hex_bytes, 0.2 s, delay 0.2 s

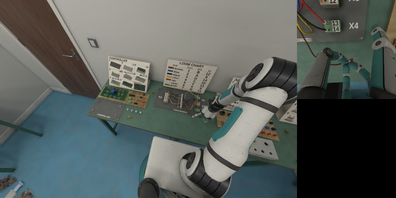R 461 835 368, 3 100 2, 33 1 -94, 5, tips 0 -11 132, 93 -30 143, 8 10 132, -5 6 132, -94 -30 143. Base. Camera 1760, 0 83 55, 100 0 0

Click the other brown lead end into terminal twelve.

8107B27D38627FA583FFF800800800800800800800800800800800800800800800800800800
